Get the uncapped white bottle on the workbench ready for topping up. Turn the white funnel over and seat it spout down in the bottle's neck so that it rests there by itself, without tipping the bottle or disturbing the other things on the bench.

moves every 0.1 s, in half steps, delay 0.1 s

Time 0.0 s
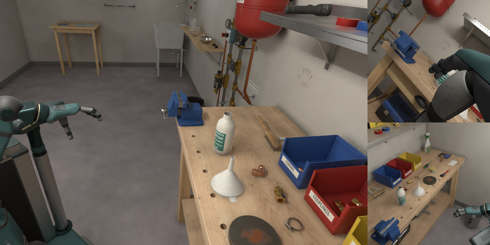C530 R416616433538588529575452546096t515488623i521606624m504606625e346665381

hold
R500498500
R500492500e500492500
R500484500e498484499
R500476500e498476499
R500470500e498468499
R500462500e500462500
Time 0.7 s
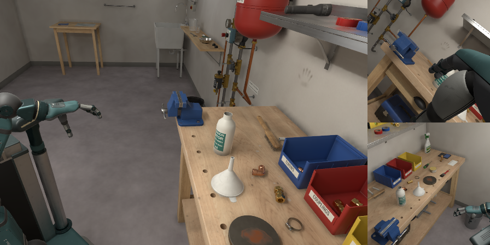C530 R416613433538588529575452546096t515488623i521606624m504606625e346662381

R500454500e505458504
R500448500e513454509
R500452500e509456505
R500456500e503458503
R500458500e500458500
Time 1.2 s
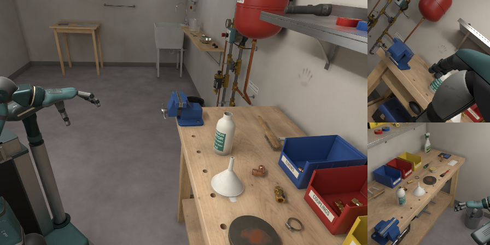C530 R416600433538588529575452546096t515488623i521606624m504606625e348651382

R500458500e500458500
R500458500e500458500
R500458500e502458501
R500460500e498460499
R500462500e497460497
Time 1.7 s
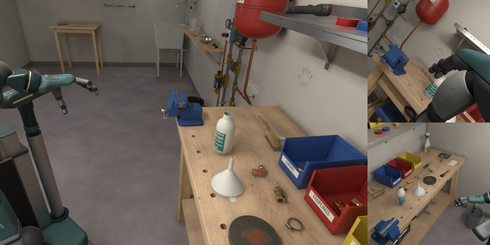C530 R416589433538588529575452546096t515488623i521606624m504606625e348639382

R500458500e500458500
R500458500e500458500
R500460500e497460497
R498458499e500458500
R500458500e500458500
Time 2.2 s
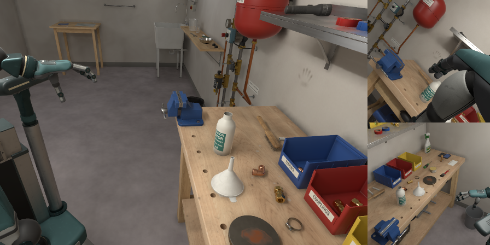C530 R416578433538588529575452546096t515488623i521606624m504606625e348628382

R500460500e497458497
R500458500e498458499
R500454500e502456501
R500454500e502456501
R500456500e500456500
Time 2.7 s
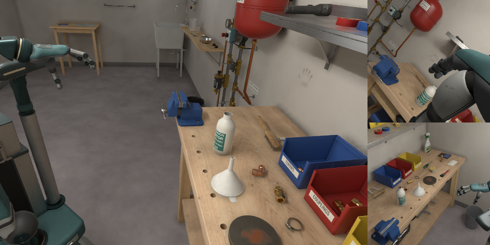C530 R416566433538588529575452546096t515488623i521606624m504606625e348617382

R500458500e500458500
R500460500e497460497
R500458500e498458499
R500458500e497458497
R500456500e500456500
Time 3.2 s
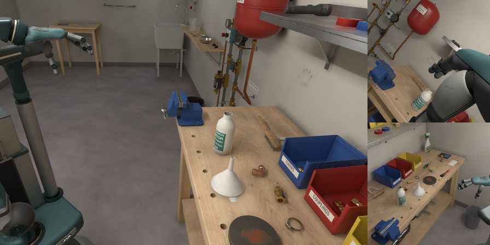C530 R416555433538588529575452546096t515488623i521606624m504606625e348605382

R498458499e498458499
R500458500e500458500
R500458500e500458500
R500458500e498458499
R500462500e491460495
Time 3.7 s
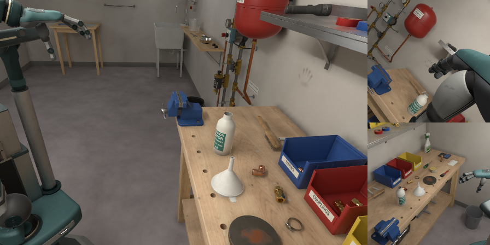C530 R416543433538588529575452546096t515488623i521606624m504606625e348594382

R500470500e484462488
R498478499e487472491
R498486499e497484497
Re502494501
hold
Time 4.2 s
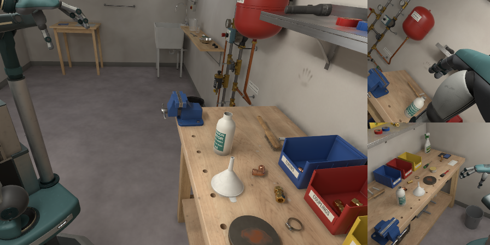C530 R416536433538588529575452546096t515488623i521606624m504606625e345585380

R500498500
hold
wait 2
Ri499500500m500495500
Ri497500500m500471496
Ri495500500m501446477
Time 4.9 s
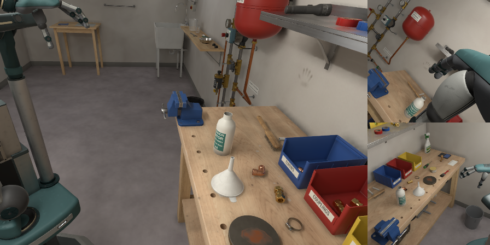C530 R416536433538588529575452546096t515488623i521606624m504604625e346585381

Ri495500500m502446460
Rm502466454
hold
hold
Rm500499496
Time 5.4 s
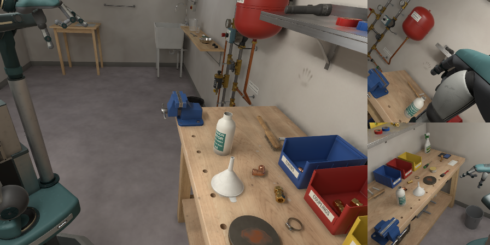C530 R416536433538588529575452546072t515488623i515605624m506544577e346585381

hold
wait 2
R522504506504506501500t500507502i500488502
R546510514510512504500t500512502i500483502
R566516518516516506500t500511501i500484501
R576520519517518507500t500511500i500489500
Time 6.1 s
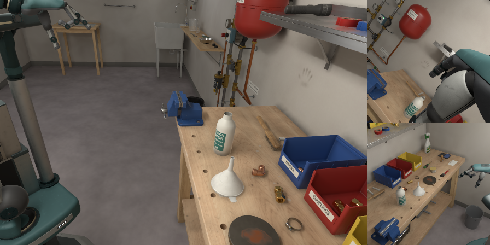C530 R421537435538587531577452541061t515493624i515595626m506543575e346585381

R587526516520520507500t500509500i500489500
R597530514523524507500t500510500i500488500
R598534506524524506500t500511500i500489500
R599538502524524506500t500509500i500495500
R597542495524524506500t500509500i500497500
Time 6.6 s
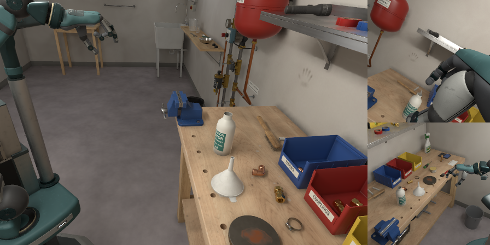C530 R444544439539583540586452516036t515509625i515577626m506543575e350584385

R599544491523522504500t500500499i500496500
R595546483524522503500t500509499i501487498m500500498
R594550478524522503500t500504500i499500500m500500499
R590552473526522501500t500509499i500495499
R587556467526522501500t500501500i499507500m500500501
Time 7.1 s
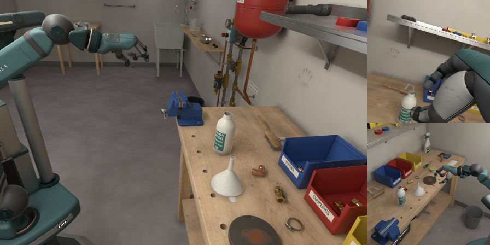C530 R470556437544575549589456487021t515519624i516567625m506543573e354583388

R583558463526522501500t500499500i500504500
R581558459526522501500
R576562455526522501500
R572564451526522501500
R566566446524520500500
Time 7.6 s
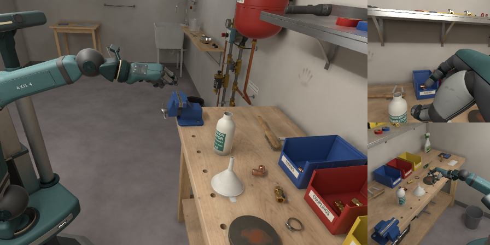C530 R493571429554563556584464460024t515520624i515574625m506543574e359583390

R564568442525520498500
R558570440525520498500
R554572438525520498500
R548572436527520497500
R545574433527520497500
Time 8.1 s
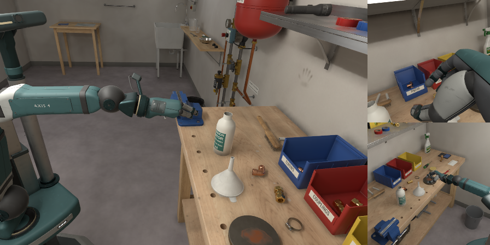C530 R509589414565549559575476438024t515520624i515574625m506543574e366583391

R541576432525518496500
R537578434525518496500
R533580436525516496500
R532580440524516497500
R528572453520512496500
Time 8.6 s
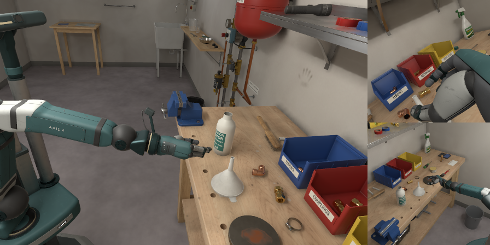C530 R520609398576532557563491423024t515520624i515574625m506543574e375585390

R525562466517508496500
R524550481511504496500
R524538497507502498500
R514520502503500500500
hold
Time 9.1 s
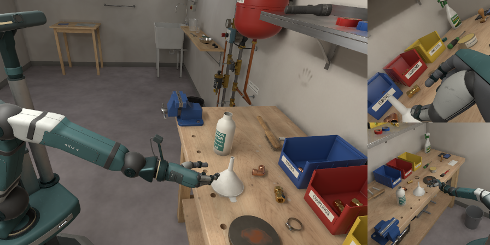C530 R528624391580522556557500418024t515520624i515574625m506543574e386587389

hold
hold
R517510507500498500500
R534520519500496500500
R546526527500496500500
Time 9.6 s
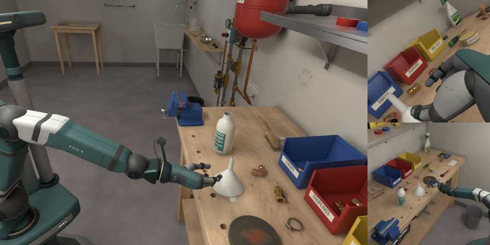C530 R531626392580522556558500418024t515520624i515574625m506543574e388588389

R546520530500494500500
R542514528
R536510526500496500500
R528506522500496500500
R524504518
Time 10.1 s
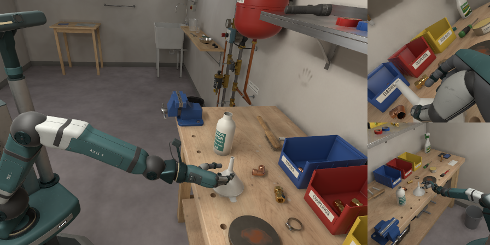C530 R542631400577522560561500421024t515520624i515574625m506543574e399593390

R519502514500498500500
R515502510
R508500507
hold
hold
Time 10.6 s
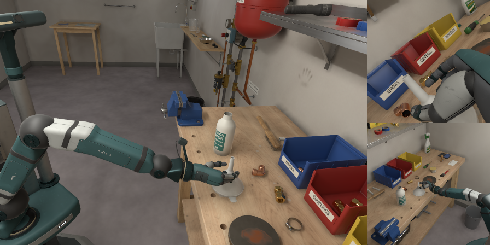C530 R546631403576522561563500422024t515520624i515574625m506543574e404595391

hold
Rt500505500i500496500
hold
Rt500505500i500496500
Rt500504500i500496500
Rt500504500i500496500
Ri500496500
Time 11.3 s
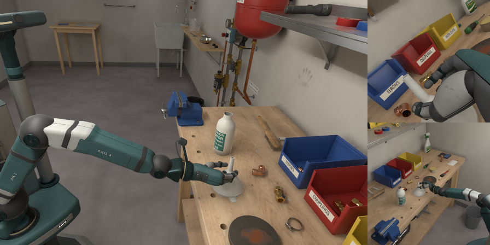C530 R546631403576522561563500422016t515525624i516569625m506543574e403595391

Rt500504500i500496500
Rt500504500i500496500
Rt500504500i500496500
Rt500504500i500496500
Rt500504500i500495500
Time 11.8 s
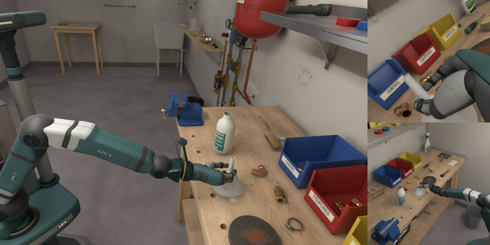C530 R546631403576522561563500422008t516531624i516563625m506543574e403595391

Rt500502500i500497500
Rt500505498i501495498m500500499
Rt500511496i501490496m500500497
Rt501515495i502485495
Ri502486495m500500497
Rm500500497
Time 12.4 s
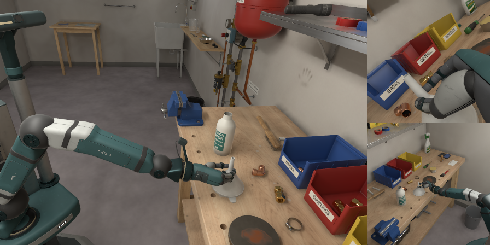C530 R546631403576522561563500422004t515533624i516560625m506544572e403595391

Rt501515495m500500497
Rm500500497
Rm500500497
hold
R500488500498500499500m500500497
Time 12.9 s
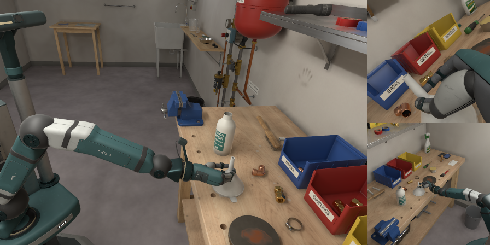C530 R546631403576522561563500422004t515533624i516560625m506544567e403595391

R502470501494498498500
R499452504487498497500m500500497
R499444507480496498500
R501442511473494497500
R502442515467492495500m500501499
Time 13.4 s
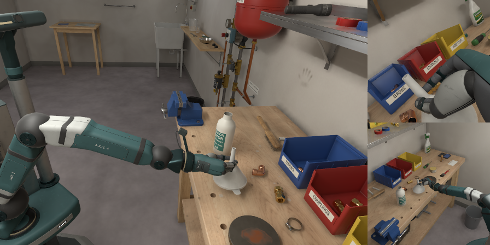C530 R546621404575528560564490424004t515533624i516560625m507544564e401594391

R501446520466492494500
R500452518464492492500
R501458520463492494500
R500464521463492494500
R500468524464492492500
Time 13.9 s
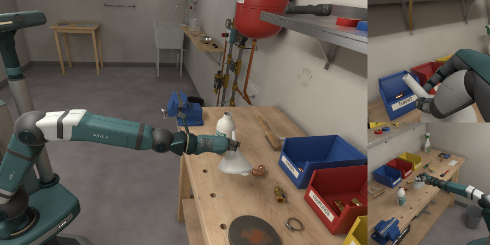C530 R546609408572543554568463437005t515533624i516560625m507545563e400593392

R500468524464492492500
R500470524464492492500
R500474524464492492500
R500476524463492491500
R500478527463492491500
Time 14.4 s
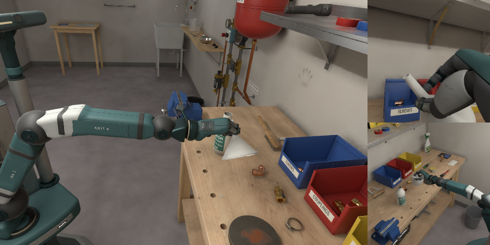C530 R546602414572555542569440459005t515533624i516560625m507545563e400594394

R500476527464492492500
R500478524464492492500
R499482526463492491500
R499482528464492490500
R500482527464494490500
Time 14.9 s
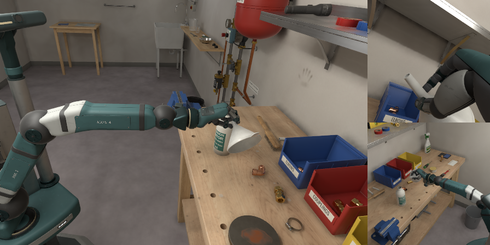C530 R546597421575561526566426487005t515533624i516560625m507545563e401594395

R499482526464494490500
R499486528464494490500
R499486528464494490500
R500488527464494490500
R499488528464494490500
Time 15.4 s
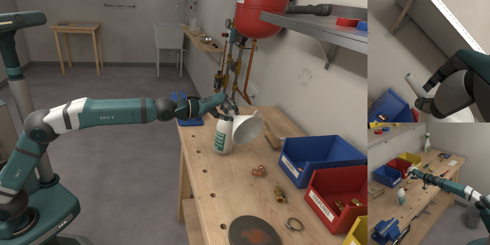C530 R547592427579560509558420517005t515533624i516560625m507545563e403595398

R499490528465494488500
R499490526464496487500
R499490528464496487500
R499490528464496487500
R499492528464496487500
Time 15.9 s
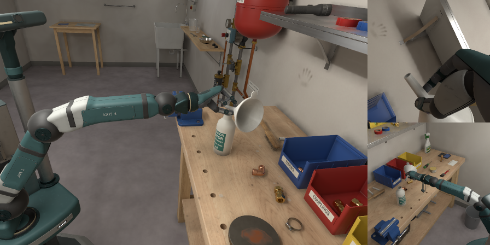C530 R547589434586551494548425546005t515533624i516560625m507545563e404596400

R499494528464496487500
R499494528465496485500
R499494526465498485500t502514496
R499496526465498485500
R499496528465498485500
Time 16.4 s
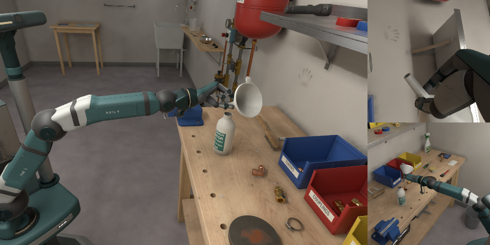C530 R547587440592535481538440570005t516533624i516560625m507545563e405597403

R500498527465498485500
R500498524466498484500
R499500526466498484500
R499502526466500484500
R500502524466500484500
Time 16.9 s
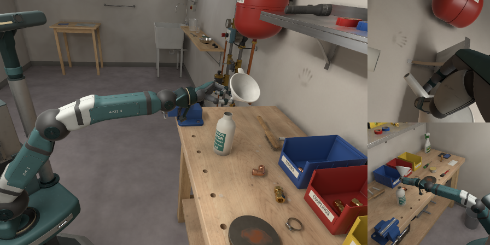C530 R547586447596514474529461587005t516533624i516560625m507545563e406598405

R500504524465500482500
R500504524465502482500
R501508523466502484500
R501508520469502484500
R500510516474502485500
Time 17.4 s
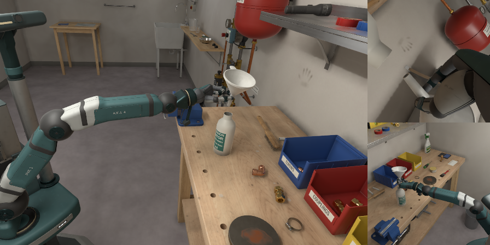C530 R548587453596490472526486595005t516533624i516560625m507545563e407600408

R498512511478502489500
R501516508483502493500
R500514506490502494500
R500508500495500496500
R498502499
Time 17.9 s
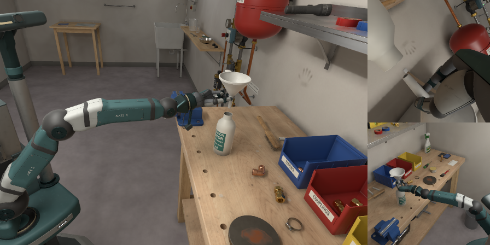C530 R548590456594477473527499596005t516533624i516560625m507545563e408601409

hold
hold
R500512500
R500526500
R500536500
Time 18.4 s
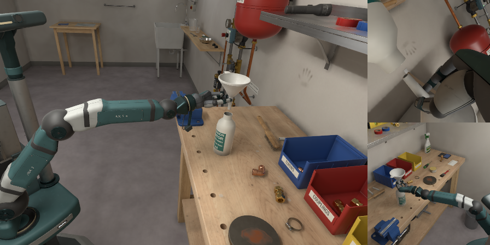C530 R548592456594477473527499596005t516533624i516560625m507545563e408601409

R500538500
R501536498
R501534498
R500528500
R500522500
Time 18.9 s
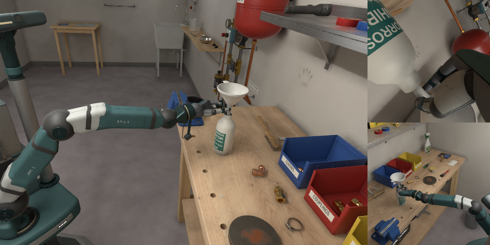C530 R548601456594477473527499596005t516533624i516560625m507545563e408601409

R498516499
R500514497
hold
hold
hold
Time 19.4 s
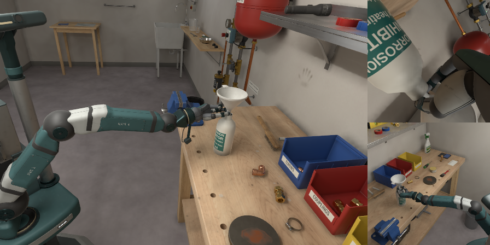C530 R548605455594477473527499596005t516533624i516560625m507545563e409601410

Rt501511497i502490497
R500500500t500504499i500497499
Rt500499500i500501500
Rt500497500i499503500
Rt500495500i500504500
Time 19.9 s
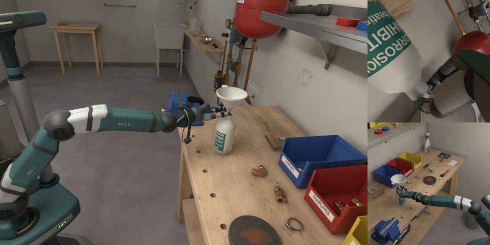C530 R548605456594477473527499596007t516532624i515562625m507545563e409601410

Rt500482500i500518500m500498503
Rt500479500i500521500m500497505
Rt500484500i500516500m500499509
Rt499492500
Rm500501506
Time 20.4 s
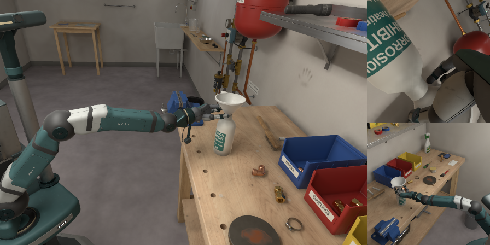C530 R548605456594477473527499596036t516511624i515582625m507542570e409601410

hold
hold
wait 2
R485500502t500489500i500512500
R469500508500498500500t500483500i500518500
R455498511500496500500
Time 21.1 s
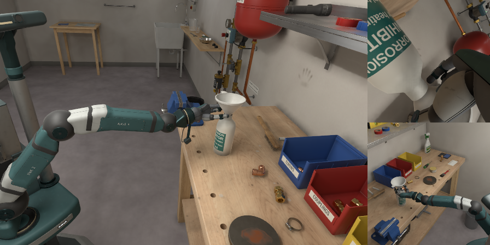C530 R547605456594477473527499596041t515508625i515585625m507543574e408601409

R450500515500496500500
R440498517500494500500
R430498519500492500500
R425498519500492500500
R425500519500492500500
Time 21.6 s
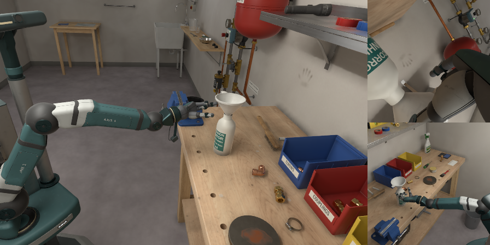C530 R532605460595477478522499597064t515493625i515601625m507543574e397594407

R434500517500492500500
R446500513500494500500
R469500508
hold
hold
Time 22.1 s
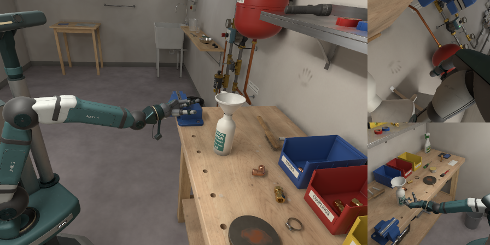C530 R516605464596477484516499599064t515493625i515601625m507543574e386589404

hold
hold
hold
hold
hold
